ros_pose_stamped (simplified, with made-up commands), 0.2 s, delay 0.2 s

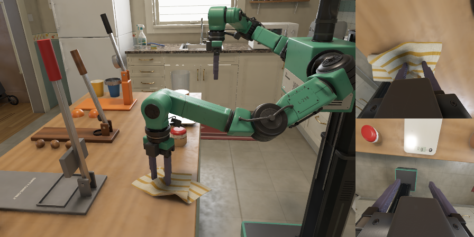R 400 -132 220, 0 0 -100, 0 -100 0, 80. L 569 324 18, 0 0 -100, 90 -44 0, 39. Camera 445 932 485, 10 -91 -41, -99 -10 -2
right_pose: {position: {x: 0.3997, y: -0.1316, z: 0.2198}, orientation: {x: 1.000, y: 0.000, z: -0.001, w: 0.000}}
right_gripper: {position: 0.0800}
left_pose: {position: {x: 0.5687, y: 0.3240, z: 0.0176}, orientation: {x: 0.848, y: 0.530, z: -0.002, w: 0.001}}
left_gripper: {position: 0.0389}

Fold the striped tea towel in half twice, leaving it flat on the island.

right_pose: {position: {x: 0.3991, y: -0.1319, z: 0.2200}, orientation: {x: 1.000, y: 0.000, z: 0.000, w: 0.000}}
left_pose: {position: {x: 0.5688, y: 0.3235, z: 0.0080}, orientation: {x: 0.848, y: 0.530, z: -0.001, w: 0.001}}
